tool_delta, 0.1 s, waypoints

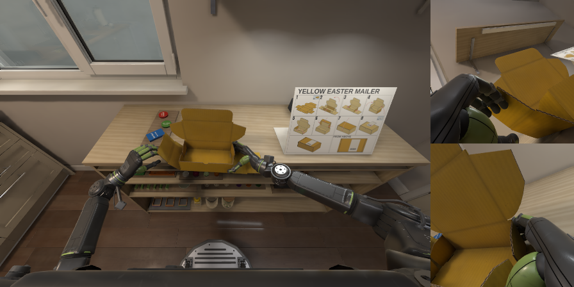R 59 524 381, -92 39 8, 4 -10 99, 96, tips 16 -22 117, 22 120 114, 5 115 121, -12 113 119, -28 110 98. L -240 490 355, 68 37 63, -32 93 -21, 38, tips 15 -20 125, 21 -72 126, 4 -73 125, -12 -74 122, -27 -76 109. Base. Head 0 49. Camera 1407, 0 75 66, 100 0 0

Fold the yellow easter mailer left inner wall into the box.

R497499501501499500500t495513504i500495503m498488503r500492503l500501500 L504483506497505505501t500500500i501498500m500500500r500500500l500500500 B500500500 E497497
